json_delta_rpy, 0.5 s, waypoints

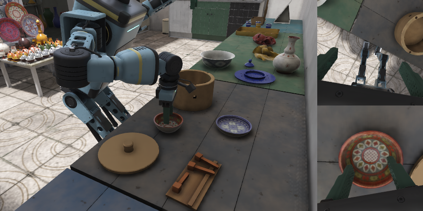R 418 -364 57, 0 0 -100, 0 -100 0, 60. L 443 130 402, 0 0 -100, 0 -100 0, 110. Base. Camera 564 -1104 514, -21 85 -48, 97 23 -1

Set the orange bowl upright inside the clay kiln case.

{"right": {"position": {"x": 1.1, "y": -0.8, "z": -4.2}, "rotation": {"roll": 0.0, "pitch": -0.1, "yaw": 0.5}, "grip": 0.71}, "left": {"position": {"x": -0.1, "y": 0.0, "z": 0.5}}}
